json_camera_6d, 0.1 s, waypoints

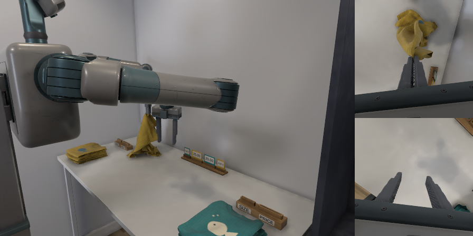R -50 106 1076, -1 95 32, 95 11 -29, 63. L -181 -39 1427, 2 97 22, 56 -20 80, 3. Base. Camera 582, -2 -97 -22
{"right": {"position": [-0.050, 0.106, 1.076], "rotation": [0.304, -0.304, 0.903, 0.952, 0.107, -0.285], "gripper": 0.063}, "left": {"position": [-0.181, -0.039, 1.427], "rotation": [-0.827, -0.106, 0.552, 0.562, -0.199, 0.803], "gripper": 0.003}, "base": [0.000, 0.000, 0.000]}

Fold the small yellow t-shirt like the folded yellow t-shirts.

{"right": {"position": [-0.046, 0.103, 1.075], "rotation": [0.372, -0.371, 0.851, 0.928, 0.182, -0.326], "gripper": 0.063}, "left": {"position": [-0.181, -0.067, 1.414], "rotation": [-0.842, -0.105, 0.529, 0.539, -0.202, 0.818], "gripper": 0.005}, "base": [0.000, 0.000, 0.000]}
